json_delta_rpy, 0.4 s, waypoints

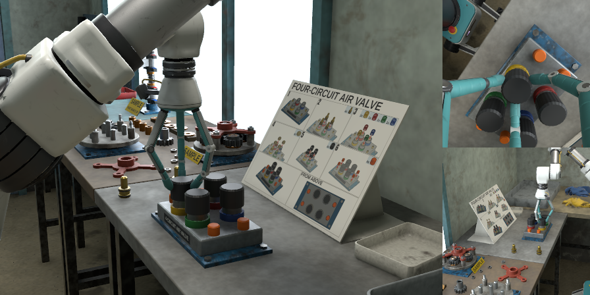R 423 50 99, 0 0 -100, 100 8 0, 39, tips 0 -25 198, 23 15 199, -23 11 199. Camera -18 -870 433, 48 84 -25, 87 -50 0

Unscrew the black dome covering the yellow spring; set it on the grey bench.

{"arm": {"position": {"x": 0.4, "y": 0.3, "z": 0.5}, "rotation": {"roll": 0.2, "pitch": 0.0, "yaw": 56.0}, "grip": 0.14, "thumb": {"thumb_x": 0.0, "thumb_y": 14.5, "thumb_z": -4.2}, "index": {"index_x": -18.9, "index_y": -13.0, "index_z": -6.5}, "middle": {"middle_x": 21.9, "middle_y": -9.0, "middle_z": -7.0}}}
